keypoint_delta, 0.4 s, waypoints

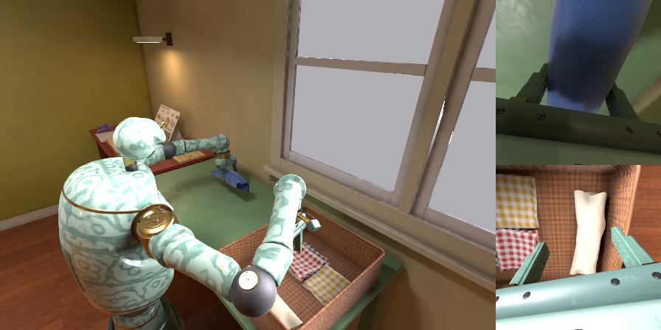R 123 580 598, 5 99 -16, -62 -10 -78, 89. L -103 707 1332, 21 97 -14, 80 -8 60, 72. Base. Camera 819, 0 43 90, 100 0 0

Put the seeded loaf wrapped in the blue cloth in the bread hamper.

R500500499501500500501501500 L500499499497500498504500504 B500413501
